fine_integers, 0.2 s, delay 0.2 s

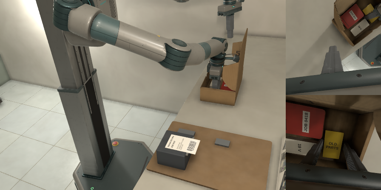R 617 57 20, 1 2 -100, -10 -99 -2, 62. L 663 310 219, 9 -10 -99, -63 -78 2, 0. Base. Camera 678 -1174 843, -29 78 -55, 96 28 -10
61737,5741,1975,-31195,1598,-93,6233,66261,30975,21935,28964,-10250,1749,0,0,0,0

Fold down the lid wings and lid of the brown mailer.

61219,3983,11901,-31003,2682,-94,6233,67846,24971,31959,25880,-19559,3500,0,0,6,3
